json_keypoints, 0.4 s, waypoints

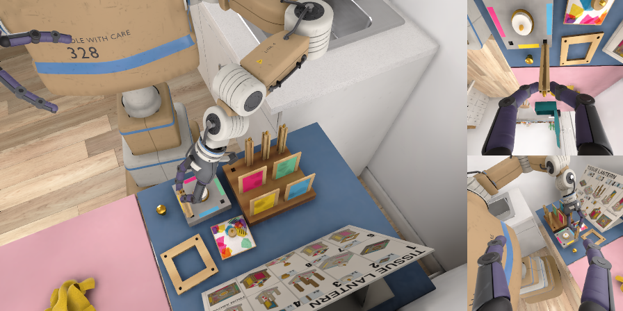R 273 -69 428, 8 82 -56, 94 -25 -23, 126, tips 0 -74 146, 0 74 147. L 447 101 163, 12 -52 -85, 97 22 0, 10, tips 0 12 145, 0 -14 146. Base. Camera 800 174 872, -51 8 -85, 22 98 -4
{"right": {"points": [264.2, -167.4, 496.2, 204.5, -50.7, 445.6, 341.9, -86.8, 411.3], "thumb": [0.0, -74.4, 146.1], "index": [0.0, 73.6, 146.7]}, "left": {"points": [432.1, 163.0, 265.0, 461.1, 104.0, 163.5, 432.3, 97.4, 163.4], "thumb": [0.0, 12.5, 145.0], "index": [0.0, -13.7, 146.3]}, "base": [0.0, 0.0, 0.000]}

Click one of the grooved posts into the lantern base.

{"right": {"points": [264.0, -167.2, 496.2, 204.4, -50.5, 445.6, 341.8, -86.7, 411.3]}, "left": {"points": [434.2, 164.6, 264.4, 456.7, 104.4, 162.6, 437.2, 100.1, 162.8], "thumb": [0.0, -20.5, 123.9], "index": [0.0, 34.1, 108.8]}, "base": [0.2, 0.3, 0.000]}
